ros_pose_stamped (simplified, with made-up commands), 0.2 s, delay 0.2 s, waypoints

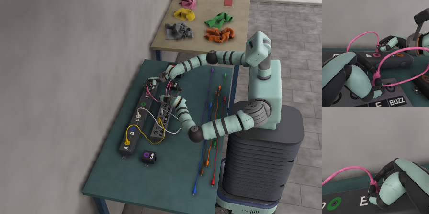R 744 -95 939, 30 80 -51, 94 -35 1, 3, tips 15 27 90, 15 49 92, 6 37 52. L 605 -59 931, 8 -81 -59, -100 -8 -2, 3, tips 15 -27 90, 15 -49 92, 6 -37 53. Base. Camera 221 1391 2275, 20 -69 -69, -97 -23 -5
right_pose: {position: {x: 0.7444, y: -0.0951, z: 0.9392}, orientation: {x: -0.711, y: -0.500, z: -0.410, w: 0.278}}
right_gripper: {position: 0.0031}
right_thumb: {thumb_x: 0.0150, thumb_y: 0.0274, thumb_z: 0.0903}
right_index: {index_x: 0.0151, index_y: 0.0488, index_z: 0.0919}
right_middle: {middle_x: 0.0055, middle_y: 0.0375, middle_z: 0.0523}
left_pose: {position: {x: 0.6052, y: -0.0589, z: 0.9307}, orientation: {x: 0.653, y: -0.606, z: 0.340, w: 0.301}}
left_gripper: {position: 0.0034}
left_thumb: {thumb_x: 0.0147, thumb_y: -0.0271, thumb_z: 0.0903}
left_index: {index_x: 0.0152, index_y: -0.0488, index_z: 0.0916}
left_middle: {middle_x: 0.0056, middle_y: -0.0375, middle_z: 0.0528}
base: {forward: 0.0000, left: 0.0000, turn_left: 0.000}

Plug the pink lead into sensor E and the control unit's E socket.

right_pose: {position: {x: 0.7458, y: -0.0961, z: 0.9310}, orientation: {x: -0.689, y: -0.491, z: -0.446, w: 0.292}}
right_gripper: {position: 0.0000}
right_thumb: {thumb_x: 0.0160, thumb_y: 0.0369, thumb_z: 0.0858}
right_index: {index_x: 0.0170, index_y: 0.0393, index_z: 0.0865}
right_middle: {middle_x: 0.0055, middle_y: 0.0375, middle_z: 0.0531}
left_pose: {position: {x: 0.6058, y: -0.0610, z: 0.9202}, orientation: {x: 0.648, y: -0.606, z: 0.350, w: 0.301}}
left_gripper: {position: 0.0000}
left_thumb: {thumb_x: 0.0167, thumb_y: -0.0422, thumb_z: 0.0819}
left_index: {index_x: 0.0186, index_y: -0.0339, index_z: 0.0819}
left_middle: {middle_x: 0.0056, middle_y: -0.0370, middle_z: 0.0535}
base: {forward: 0.0003, left: 0.0006, turn_left: 0.000}
